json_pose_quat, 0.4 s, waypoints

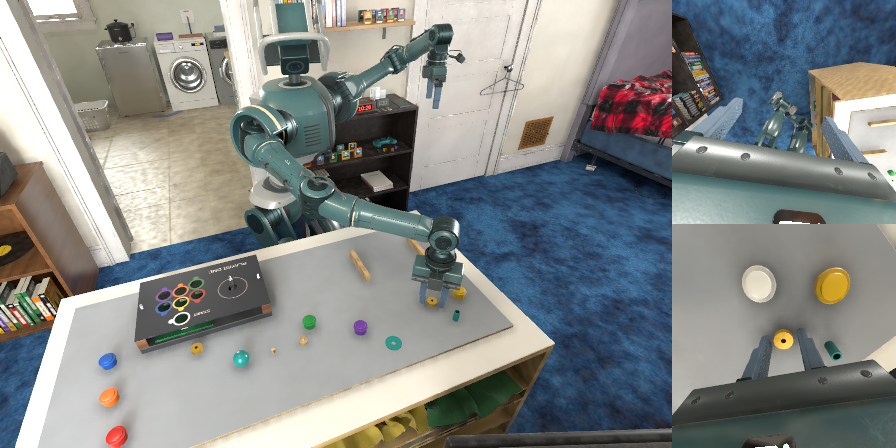R 631 -293 885, 0 1 -100, 98 20 1, 36. L 370 347 1172, 0 0 -100, 50 -86 0, 110. Base. Camera 761 -941 1573, -43 69 -58, 85 52 -2
{"right": {"position": [0.631, -0.293, 0.885], "rotation": [0.000, 0.632, 0.775, 0.004], "gripper": 0.036}, "left": {"position": [0.370, 0.347, 1.172], "rotation": [0.002, 0.966, 0.260, 0.000], "gripper": 0.110}, "base": [0.000, 0.000, 0.000]}

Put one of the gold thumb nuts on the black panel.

{"right": {"gripper": 0.000}}
